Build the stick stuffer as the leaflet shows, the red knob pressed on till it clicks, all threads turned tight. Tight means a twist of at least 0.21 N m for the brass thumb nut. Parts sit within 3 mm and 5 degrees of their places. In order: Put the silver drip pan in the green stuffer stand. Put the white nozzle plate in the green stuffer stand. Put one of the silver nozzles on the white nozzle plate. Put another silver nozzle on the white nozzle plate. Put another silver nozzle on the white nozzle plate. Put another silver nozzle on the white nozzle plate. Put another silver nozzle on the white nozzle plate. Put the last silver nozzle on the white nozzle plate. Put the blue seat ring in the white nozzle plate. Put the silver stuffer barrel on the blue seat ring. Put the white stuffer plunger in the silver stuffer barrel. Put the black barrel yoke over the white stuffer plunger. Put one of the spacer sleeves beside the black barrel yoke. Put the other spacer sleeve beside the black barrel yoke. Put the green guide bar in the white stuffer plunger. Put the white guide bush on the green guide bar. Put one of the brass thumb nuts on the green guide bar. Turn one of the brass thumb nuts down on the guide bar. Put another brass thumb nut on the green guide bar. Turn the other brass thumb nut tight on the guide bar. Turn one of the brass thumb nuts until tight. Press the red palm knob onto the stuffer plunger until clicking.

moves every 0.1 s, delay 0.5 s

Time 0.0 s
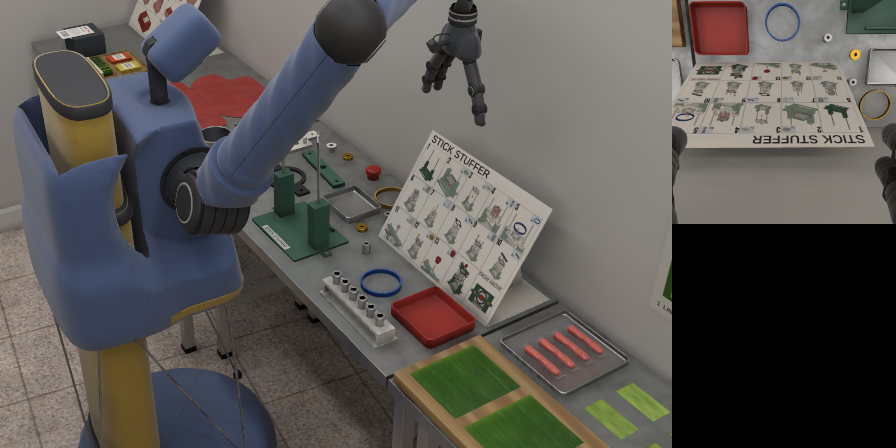C534 R565727706500600501452499587152t500408677i515590678m485590678e505648611

R498499500
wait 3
Re505499498
R499499501
Re506497496
Re506497496
Re507496495
Re507497495
Re508496495
Re508495494
Re509494494
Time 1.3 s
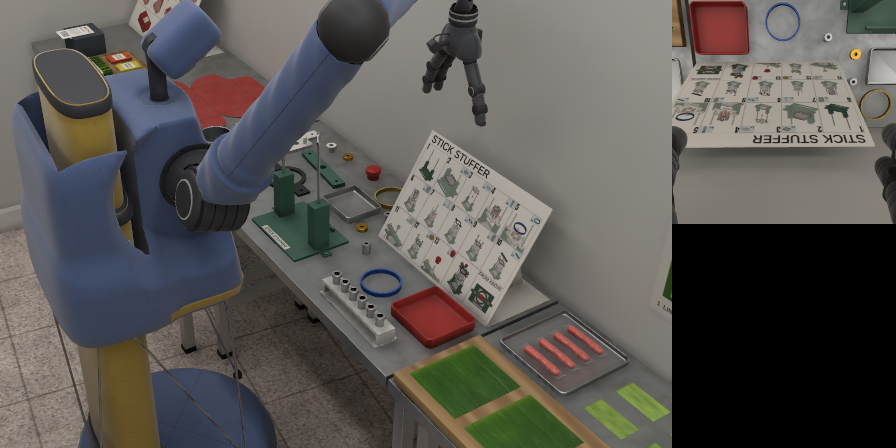C534 R565727706501600501452500588152t500408677i515590678m485590678e506647611

Re509494494
R498499501e509494494
Re510493494
Re510492494
Re510492494
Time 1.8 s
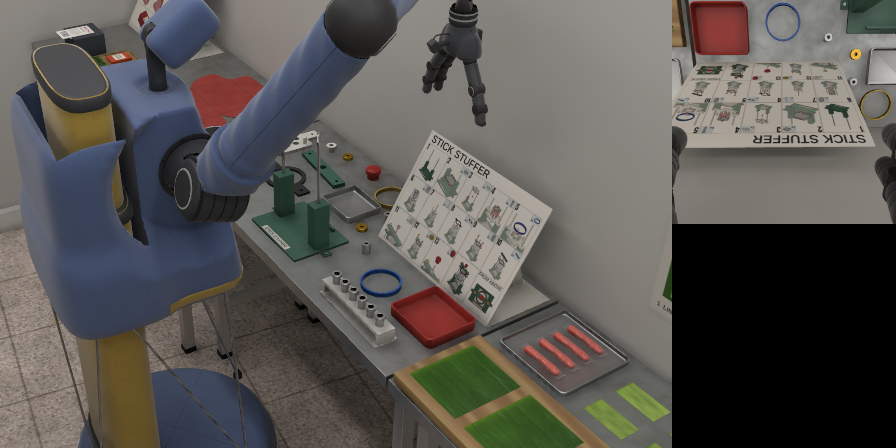C534 R565727706500600501452500588152t500408677i515590678m485590678e509644609

R498499500e511492494
Re511491494
Re511490495
Re511490495
R499499500e511490496
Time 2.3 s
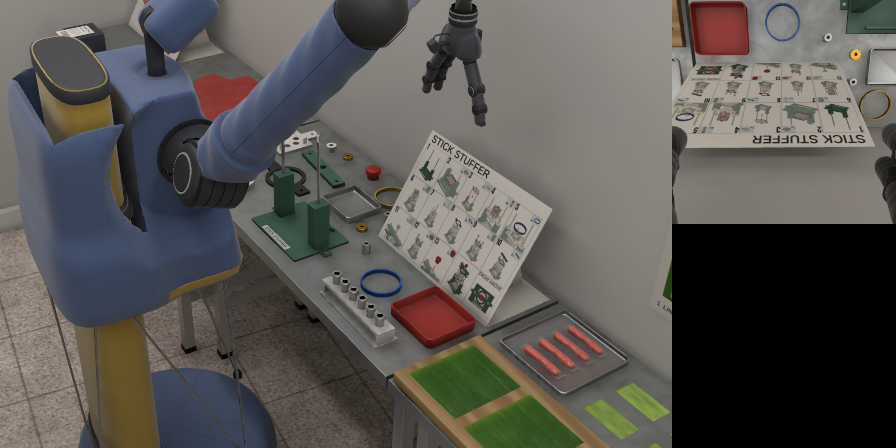C534 R565727706500600501452500587152t500408677i515590678m485590678e513639607

Re511491496
Re511491496
Re511490496
Re511489497
Re511490497
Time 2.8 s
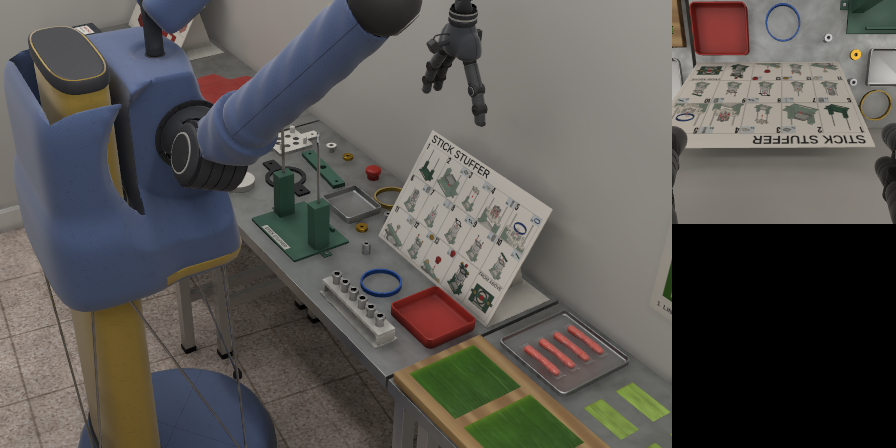C534 R565727706500600501452500588152t500408677i515590678m485590678e517633604

Re510490497
Re510491497
Re511491498
Re510490498
Re510489499
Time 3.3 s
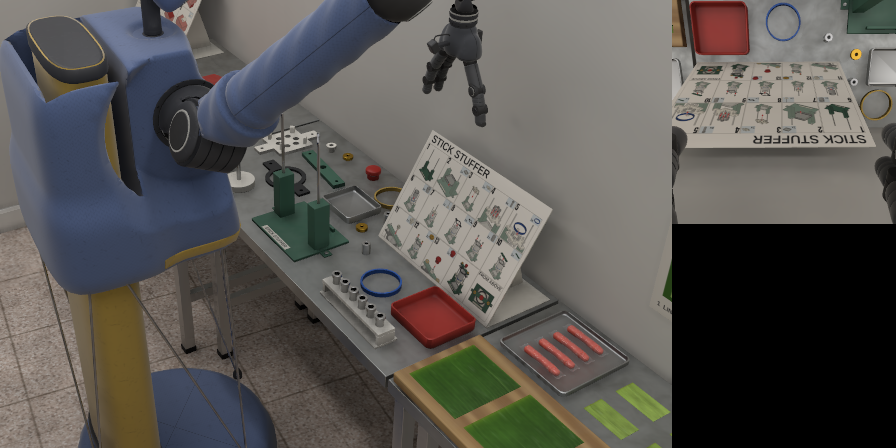C534 R565727706500600501452499588152t500408677i515590678m485590678e522626603

Re510490499
Re510491499
Re510491499
R498499500500500499500e511490500
Re511490500
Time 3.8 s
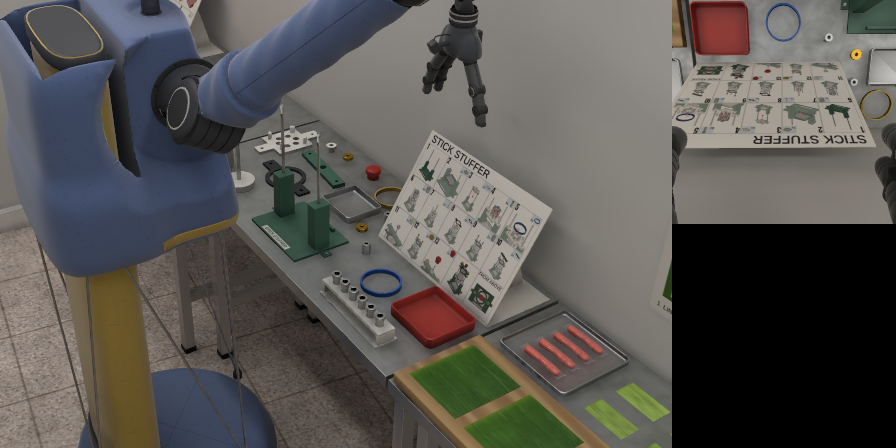C534 R565727706500600501452499588152t500408677i515590678m485590678e527619603

R498498500500500500500e510490500
Re510490500
Re510490500
Re510490501
Re510491501
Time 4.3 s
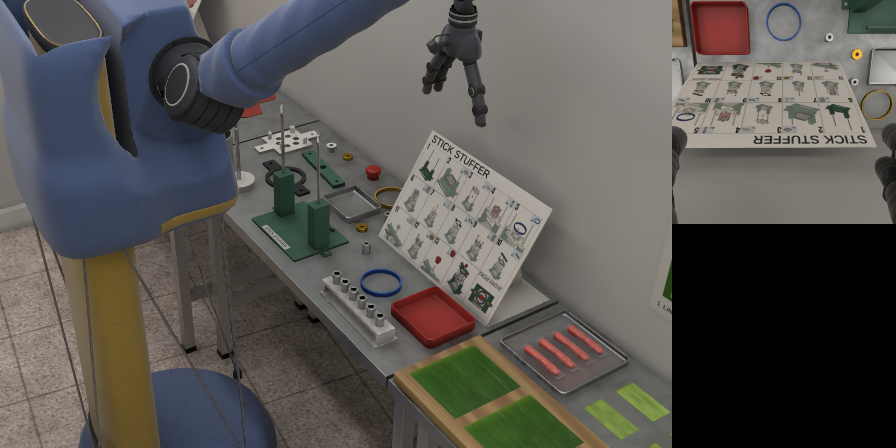C534 R565727706501600501452500588152t500408677i515590678m485590678e532612603

Re510491501
Re510491501
Re509492501
Re508494501
Re506495500
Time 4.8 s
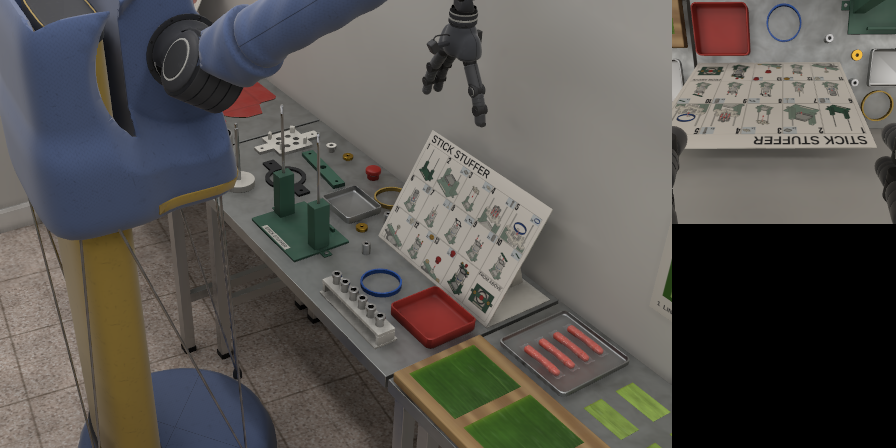C534 R565727706500600501452500588152t500408677i515590678m485590678e537605605

Re506495500
Re506496500
Re505496501
R499498500e505497500
Re504498500
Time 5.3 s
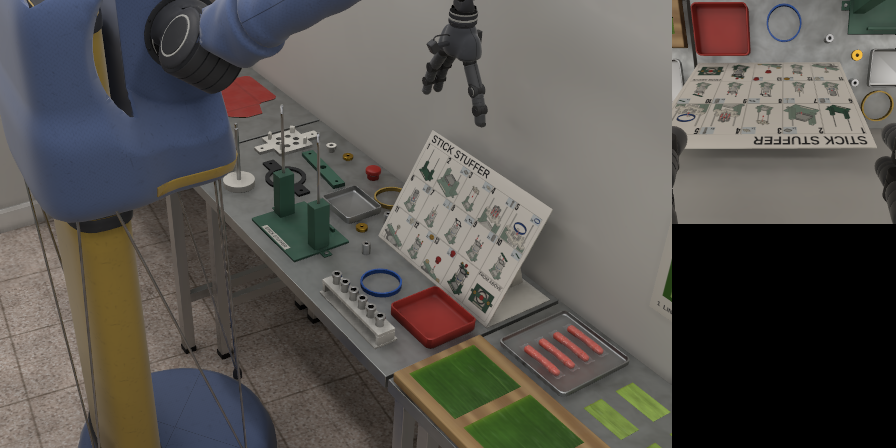C534 R565727706500600501452499588152t500408677i515590678m485590678e541599606

Re504499500
hold
Re503499500
hold
hold
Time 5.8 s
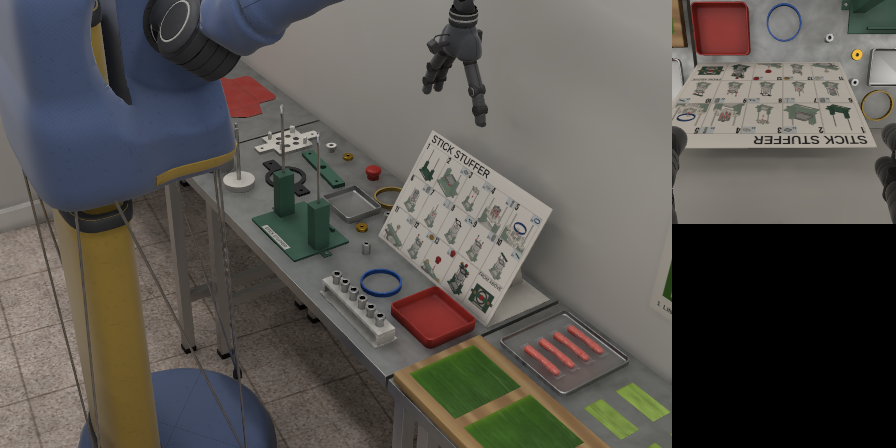C534 R565727706500600501452499588152t500408677i515590678m485590678e544595607

hold
hold
hold
hold
B496505499
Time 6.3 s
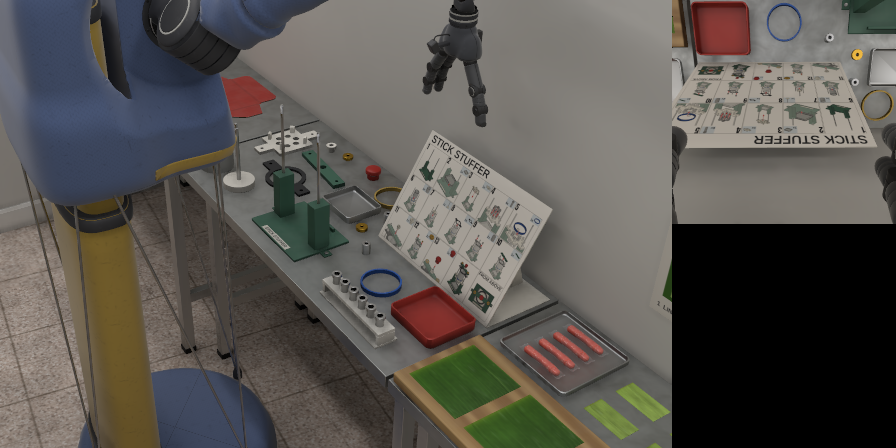C534 R565727706500600501452499588152t500408677i515590678m485590678e545593608

B488513498
B480521497
B473529496
B466536495
B461541494
B458545493
B456547493
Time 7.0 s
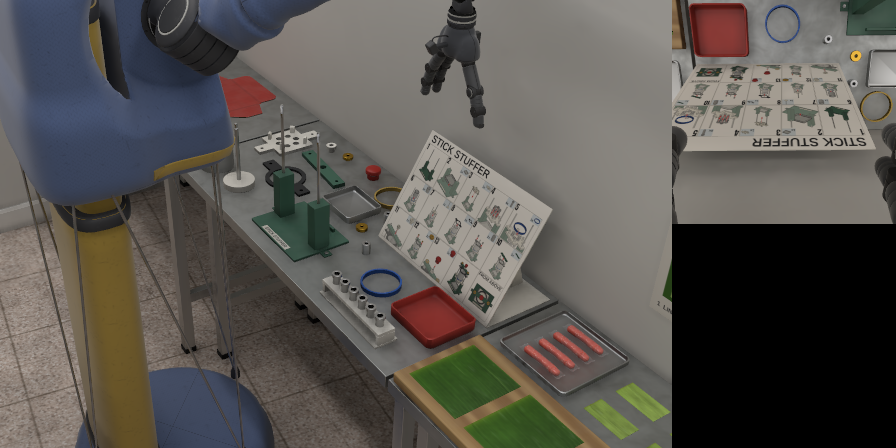C534 R563728706500600501452499588152t500408677i515590678m485590678e541593609

B456547493
B458545493
B461541494
B466536495
B473529496
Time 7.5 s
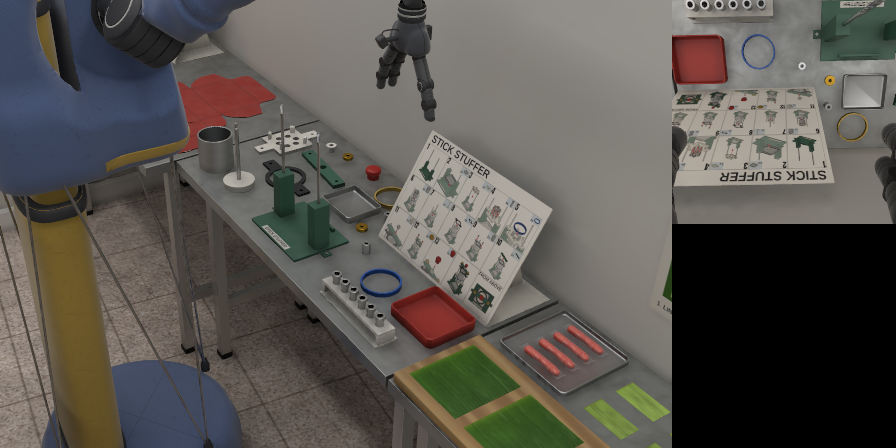C534 R536727712500600501454499589152t500408677i515590678m485590678e514593614

B481521497
B489512498
hold
hold
hold
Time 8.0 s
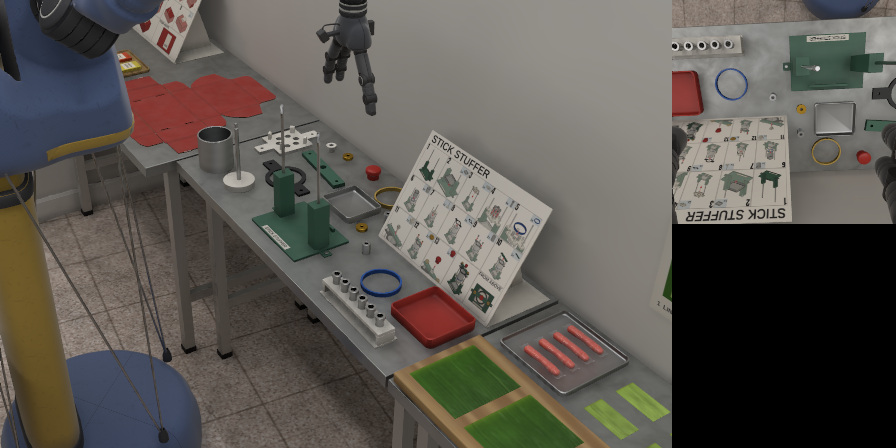C534 R506727718501600501456499590152t500408677i515590678m485590678e482594621

hold
hold
R494497493500497500500t500507500i500493500m500493500
R494497481500493500500t500512500i500488500m500488500
R492496469500488500500t500511500i500489500m500489500
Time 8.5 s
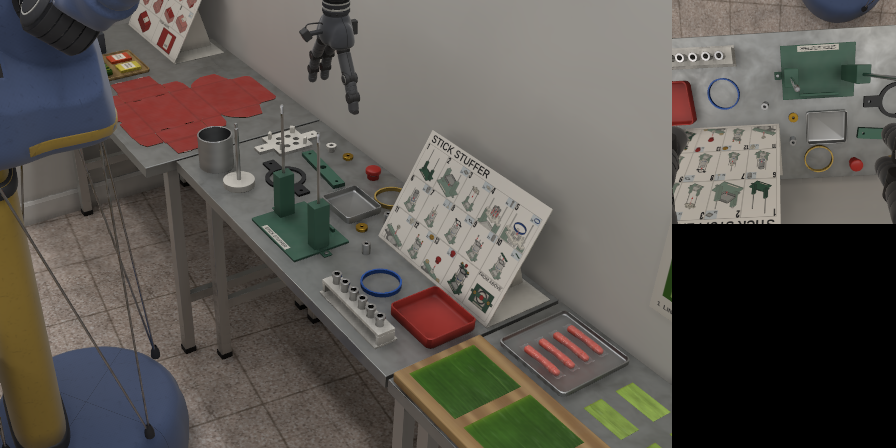C534 R500727720500600501457499590152t500408677i515590678m485590678e474594623

R489496462500485500500t500509499i500490499m500490499
R487495458499483500500t500507499i500496499m500496499
R486494457499482500500t500506500i500496500m500496500e479516456
R487494458499482500500t500498501i500497501m500497501
R488494458499483501500t500507503i500488502m500488502
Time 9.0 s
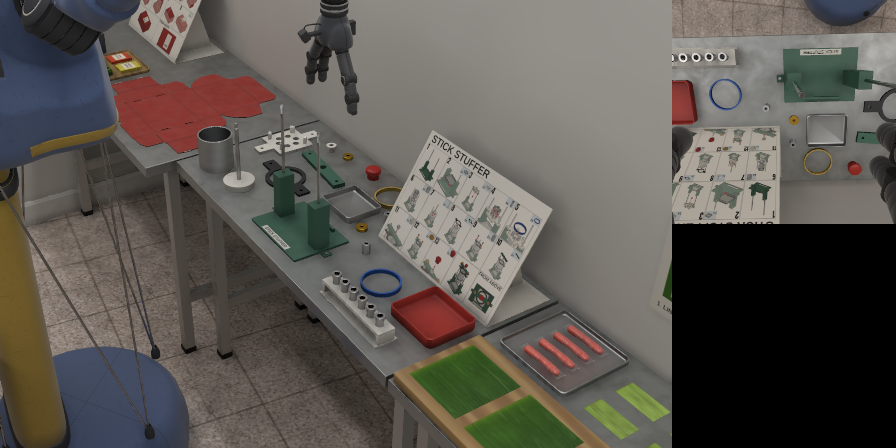C534 R498727716500600501452499588145t500415677i515583679m485583679e472594619

R487494457498483501500t500502500i500498500m500498500
R487495457498482500500t500509500i500494500m500494500
R488495460499483500500t500498498i500504499m500504499
R489495464499486500500t500504500i500497500m500497500
R492496473498490500500t500496499i500504499m500504499e482516478
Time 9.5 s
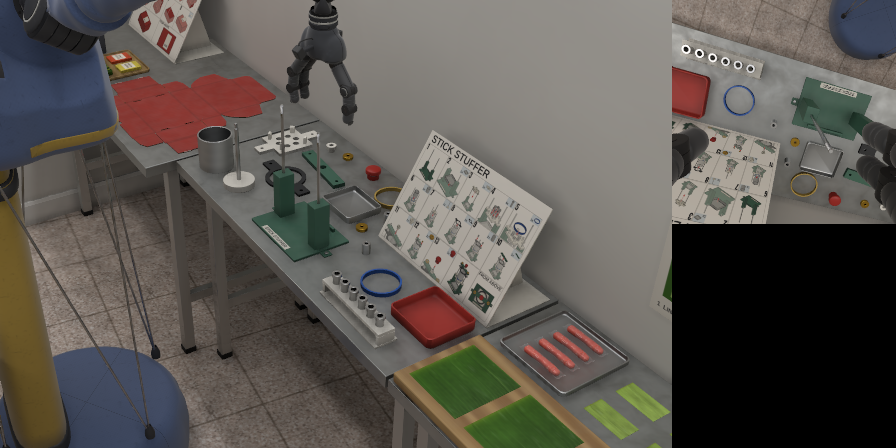C534 R493724693501600502427499568125t500425677i515573678m485573678e460600595

R495497484498493500500e487499491
R497497494e493494498
R498498499498499500500
R498499500
hold
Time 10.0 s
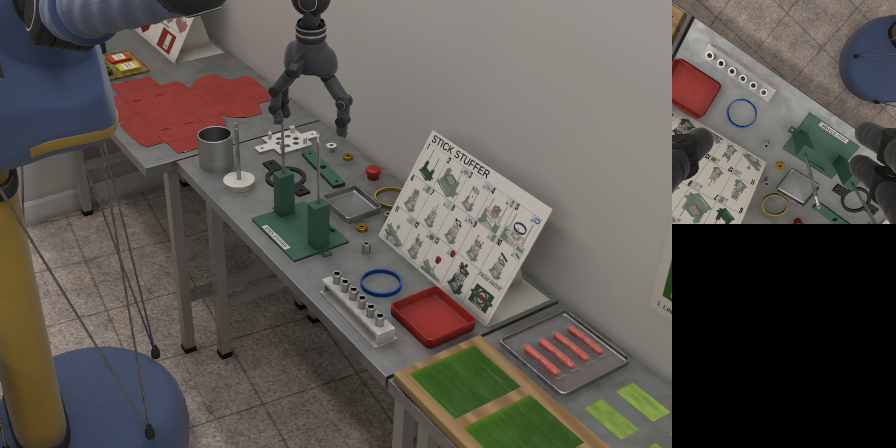C534 R487722671501600502410500543115t500430677i515568679m485568679e445614572

hold
hold
R497498501
R496497501
R497497501
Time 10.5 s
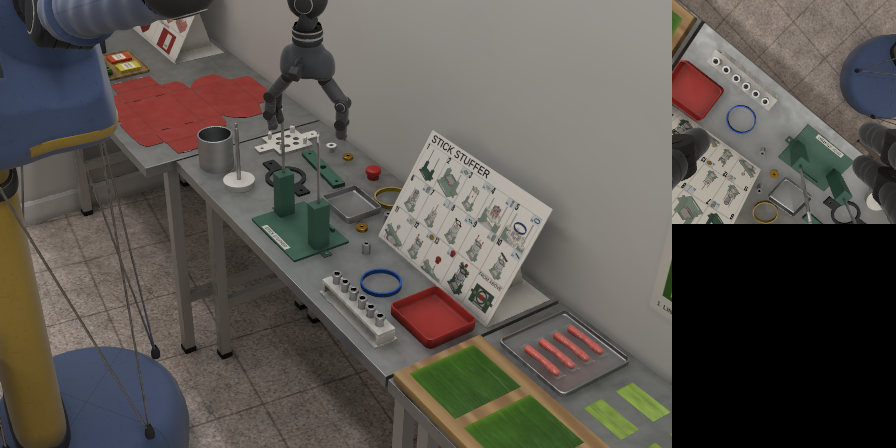C534 R486722667500600500407500536120t500428677i515570678m485570678e442613571

hold
hold
hold
hold
hold
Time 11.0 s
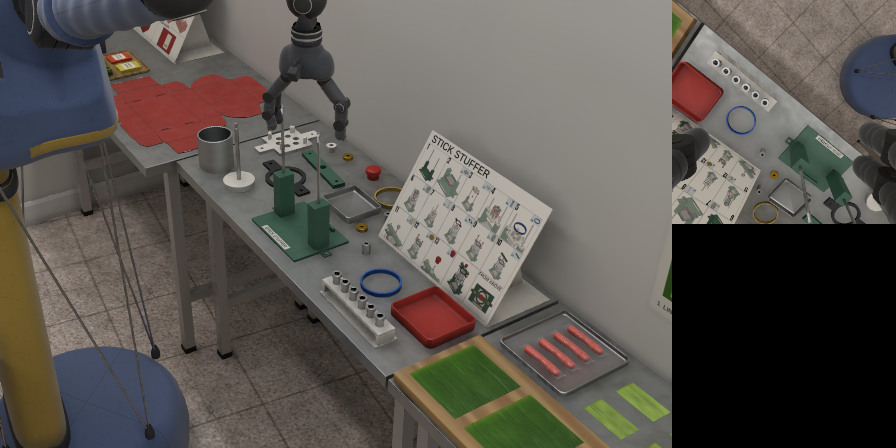C534 R486722666500600500407500537120t500427677i515570678m485570678e441613570

R499499500
R499499499501500500500
R499499498
R500500497e496506495
R500500497e496504495
R500500498e497506494
R500500497501501500500e495510491
R501501496e495511491
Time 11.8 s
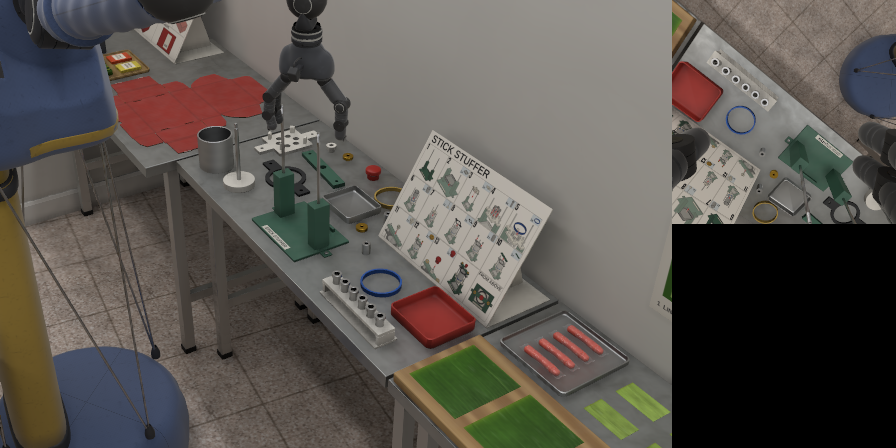C534 R486722666500600501407500537120t500427677i515570678m485570678e441614570

R501501495501500499500e494511491
R501502495501500499500e494511491
R501502495501500500500e494511490
R501503494501500500500e494513490
R501503494501501500500e494514490
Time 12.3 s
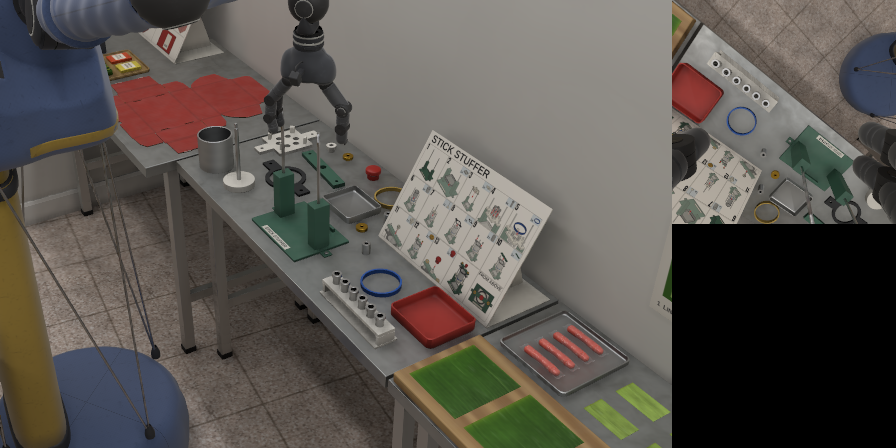C534 R487722664500600502407499537120t500427677i515570678m485570678e439615568

R501504494501501500500e494515489
R501504495502500500500e494515490
R501505495e494514490
R501506494502500499500e492516490
R501506495e494519490
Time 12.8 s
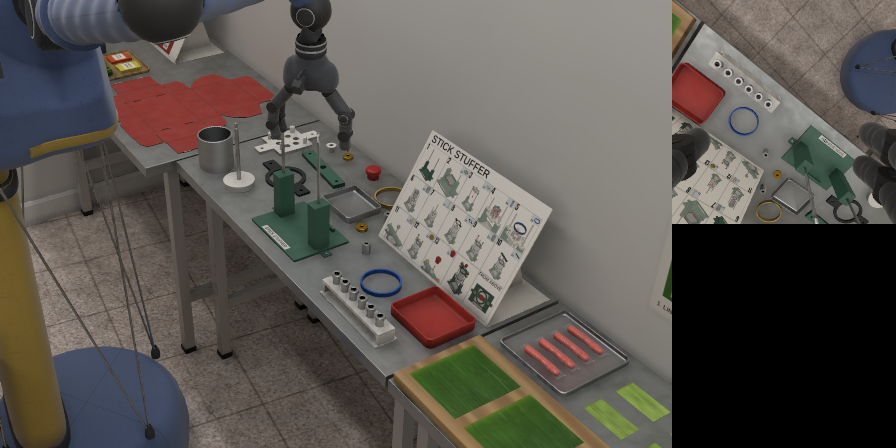C534 R488725660500600504407499537120t500427677i515570678m485570678e436619564

R501506495502499500500e495519491
R502508495502499500500e494517491
R502508496502499500500e495519491
R501508497502499500500
R501509497502499500500
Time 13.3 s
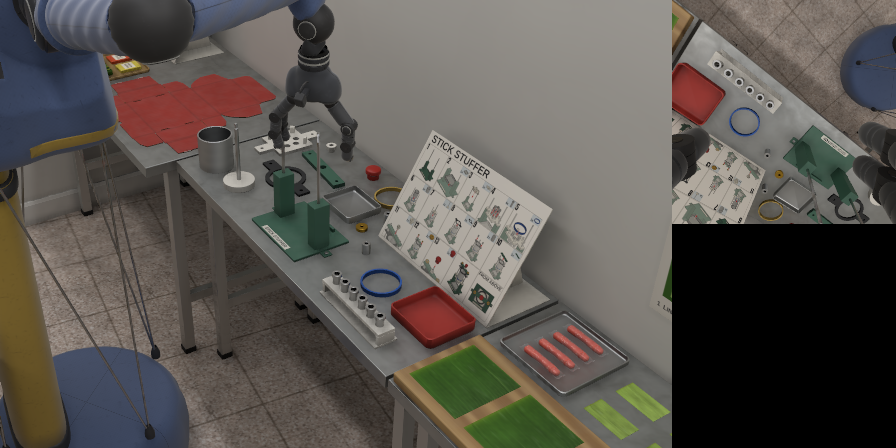C534 R490728657501600508407498538120t500427677i515570678m485570678e433625560

R501510498502499500500e497521493
R502511499502499500500e497522492
R502511500503498500500e497518495
R502511500502498500500e497517494
R501512502502498500500e499517496
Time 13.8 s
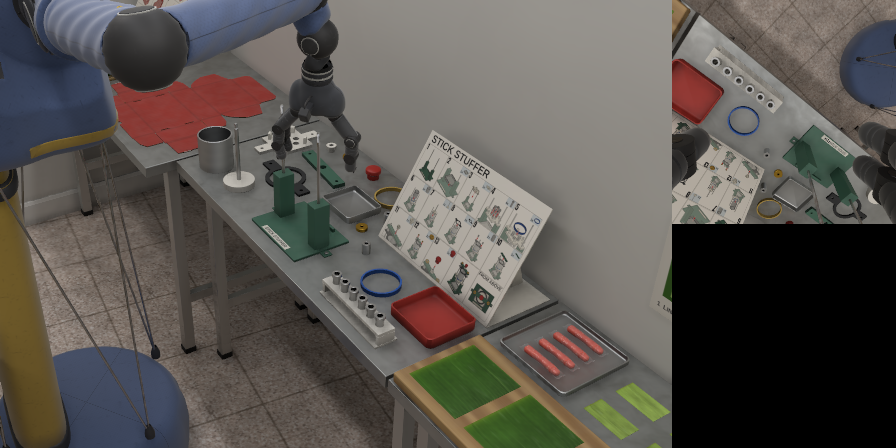C534 R491733654500599512407495536120t500427677i515571678m485571678e431634556

R502513503502498500500e500518496
R502513503502497500500e501518498
R502513505502497500500e501515498
R502513506503497500500e501516499
R502513507503496500500e502517499
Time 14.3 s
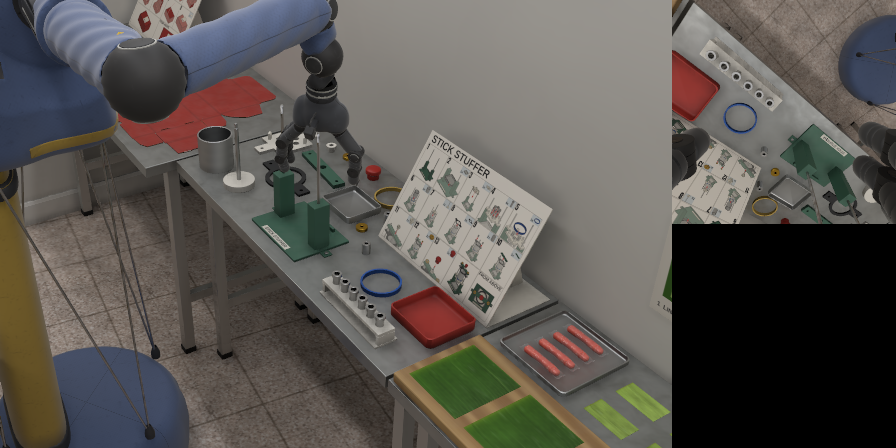C534 R493740653499599517406493533120t500427677i515571678m485571678e430644553

R502513508502496499500e503515500
R502514509502496499500e504515501
R503513509502496500500
R502513511502496500500
R502513512502495500500
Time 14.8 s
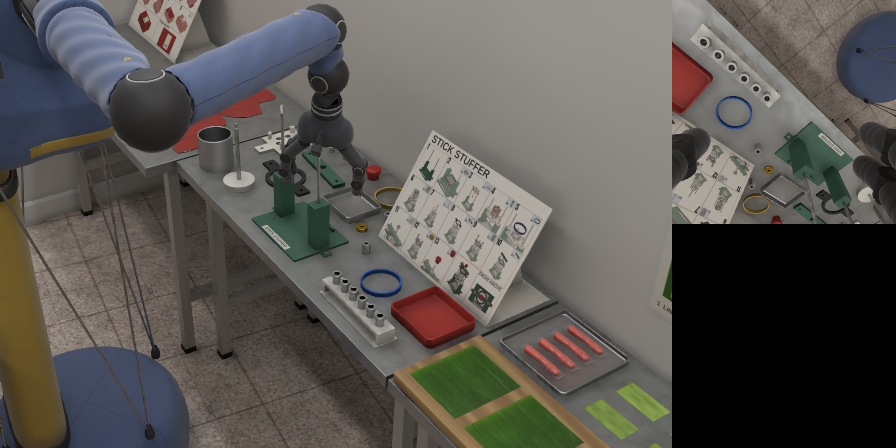C534 R495748655497597522404491527120t500427677i515571678m485571678e431656552

R503513513502495499500
R503512513501495499500
R502512513501494499500
R503511514501494499500
R503511515501494499500e512510507
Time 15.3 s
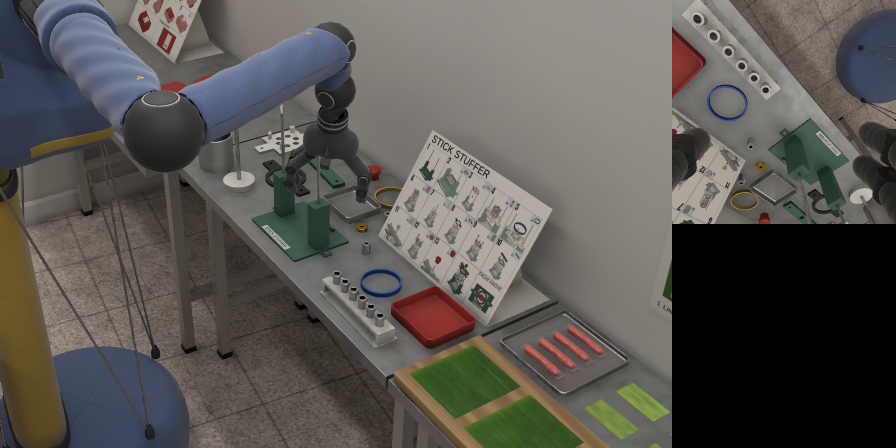C534 R497756660495597526402490519120t500427677i515571678m485571678e435665553

R503510515501494499500e513501508
R504511517501493499500e516501510
R505514519500492498500e518505512
R506514521500491498500e520507514
R507511522500490498500e519507514
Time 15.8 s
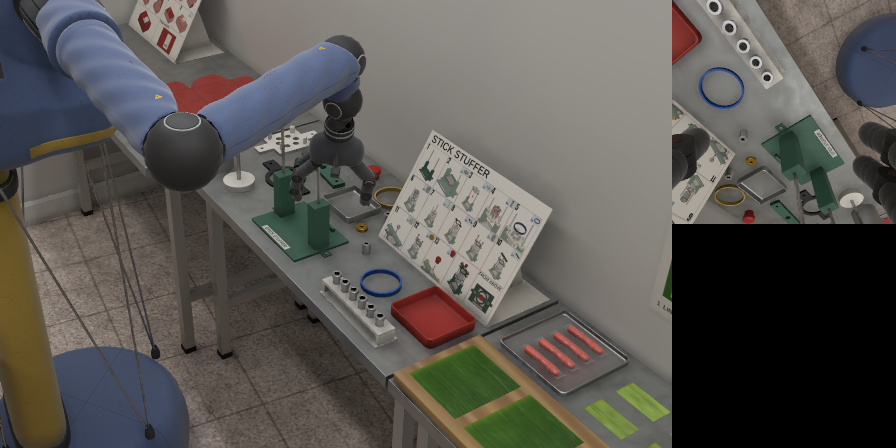C534 R499763667493596528401491508120t500427677i515571678m485571678e441676557

R506510520500491498500e518508514
R504507516500493498500e514504511
R503505513499494498500e513501510
R504504513499494498500e513502511
R505504513499493498500e513501511
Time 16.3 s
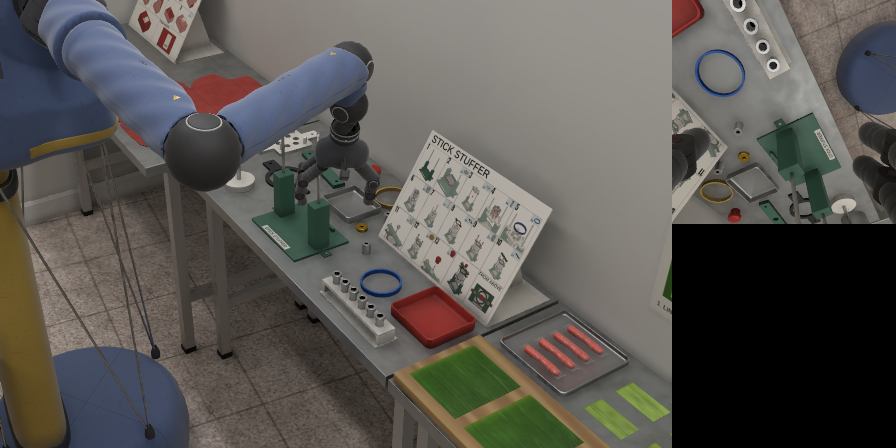C534 R502769674492596527400493497120t500427677i515571678m485571678e448678561

R505504513499493498500e513499511
R505504511499494498500e512498510
R505503511498494498500e512499511
R505502510498494498500e512498511
R504501510498494498500e511496510
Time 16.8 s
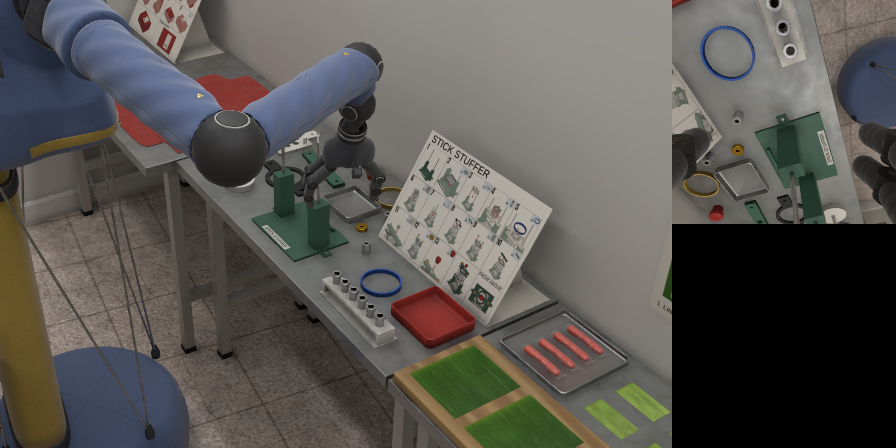C534 R505773682491596525402495483120t500427677i515571678m485571678e457681568

R505501509498494497500e511496510
R505500508498495497500e510496510
R505500507498495498500e510496510
R505499506498495498500e510494510
R506499506498495498500e509494509
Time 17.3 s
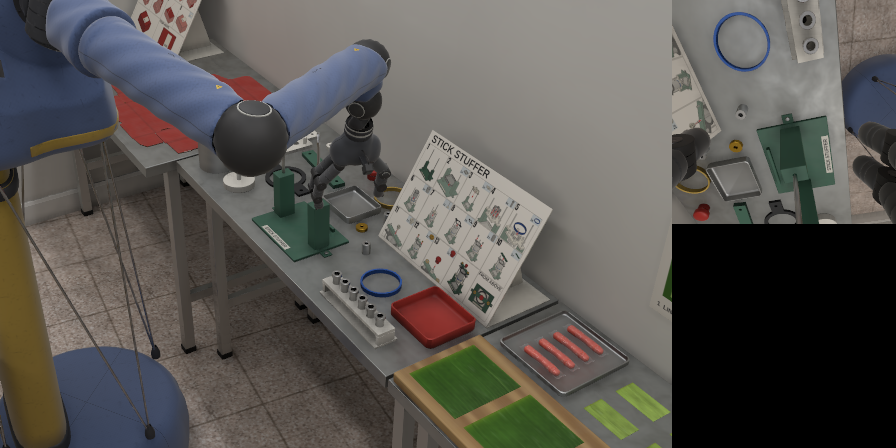C534 R508776688491597522404498471120t500427677i515571678m485571678e465680575

R505498506498495498500e509494509
R505499505498495498500e509494510
R505498504498496498500e507494508
R505498503498496497500e507494508
R504499503497496497500e506496507
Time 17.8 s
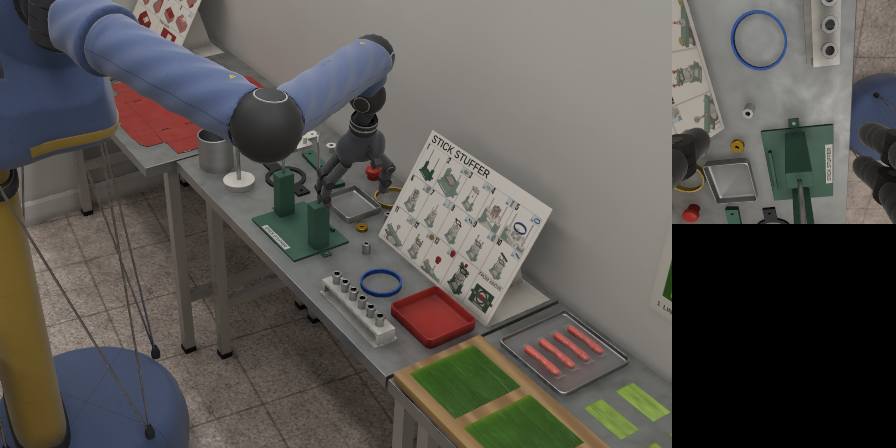C534 R512777692493598517408500462120t500427677i515571678m485571678e471677581

R504497502498497498500e507492507
R504497502498497499500e505493506
R504497502498497499500e506496507
R503497502498497498500e504496505
R503497502
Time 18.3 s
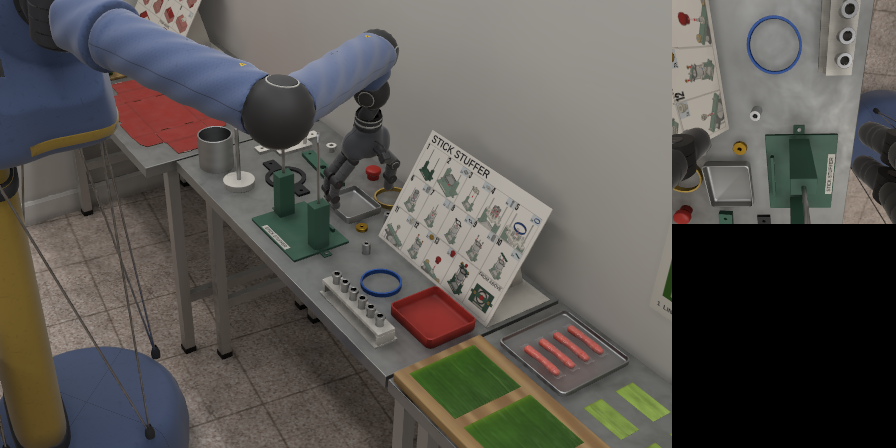C534 R516777694496599513411502454120t500427677i515571678m485571678e475674586

R502497501499498499500e504496502
R502497501499498499500e503493503
R502498501498498499500
R501498501
R501498501499499499500
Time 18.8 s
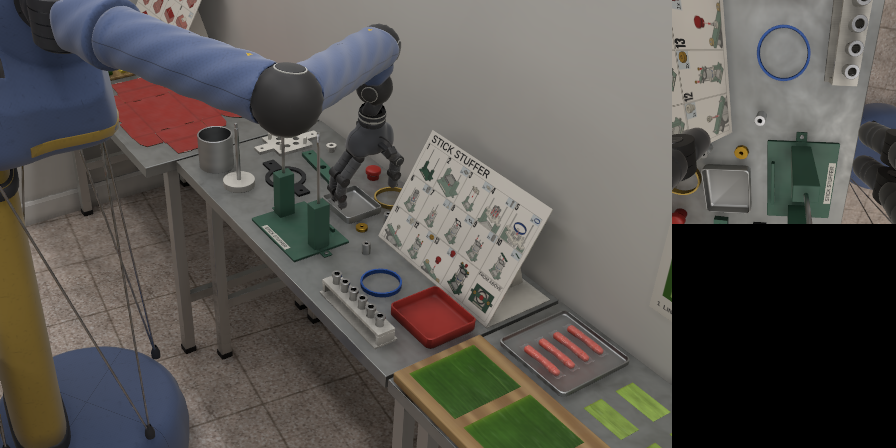C534 R518776694498600510414503449120t500427677i515571678m485571678e478670590

hold
R500498500
hold
hold
hold
